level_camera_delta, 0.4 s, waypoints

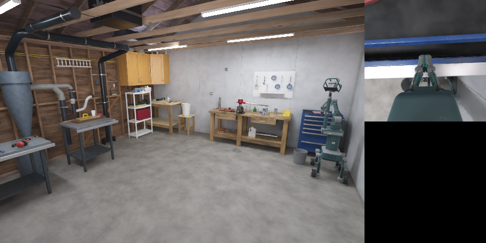R 2822 804 3729, 31 82 49, 84 0 -54, 0. Base. Camera 932, 0 24 97, 100 1 0

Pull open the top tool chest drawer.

R501503500 B500500500
